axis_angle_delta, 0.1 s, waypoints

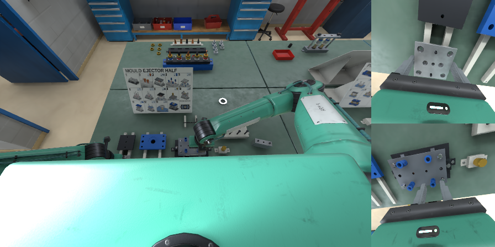R 319 -76 116, 0 0 -100, 0 -100 0, 36. L 265 359 45, 0 -1 -100, -1 -100 1, 94. Base. Head -2 61. Camera 121 1 751, 48 -2 -88, -3 -100 0

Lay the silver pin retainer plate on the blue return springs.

right position: 1.2 -1.8 0.8; rotation: 0.24 0.74 -0.63 0.9
left position: 0.5 -2.0 1.7; rotation: 0.94 -0.33 0.06 0.8; gripper: 8.4
base: 0.0 0.0 0.0
